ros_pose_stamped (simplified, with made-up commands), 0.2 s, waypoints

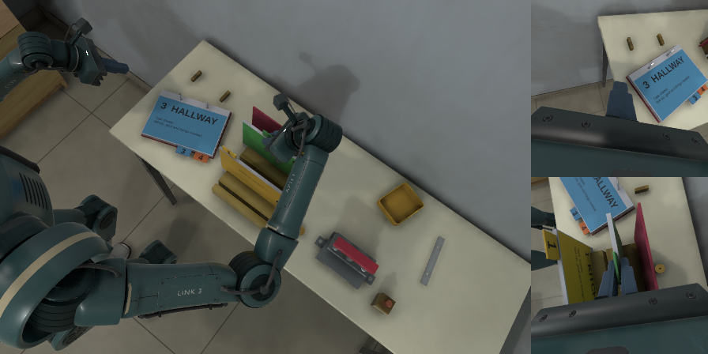R 527 -293 955, 3 53 -85, 100 -4 1, 7. L 481 139 923, 62 -33 -71, -47 -89 1, 0. Base. Camera 185 -458 1755, 30 14 -94, 57 -82 6
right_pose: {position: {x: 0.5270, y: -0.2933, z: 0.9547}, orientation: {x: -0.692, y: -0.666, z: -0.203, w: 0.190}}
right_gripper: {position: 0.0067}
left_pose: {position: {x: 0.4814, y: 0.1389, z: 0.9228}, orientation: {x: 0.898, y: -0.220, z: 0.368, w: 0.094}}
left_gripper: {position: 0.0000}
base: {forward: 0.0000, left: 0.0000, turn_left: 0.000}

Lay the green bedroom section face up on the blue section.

right_pose: {position: {x: 0.5279, y: -0.2583, z: 0.9986}, orientation: {x: -0.692, y: -0.667, z: -0.203, w: 0.189}}
right_gripper: {position: 0.0000}
left_pose: {position: {x: 0.4814, y: 0.1392, z: 0.9228}, orientation: {x: 0.897, y: -0.220, z: 0.372, w: 0.095}}
left_gripper: {position: 0.0005}
base: {forward: 0.0002, left: 0.0004, turn_left: 0.000}
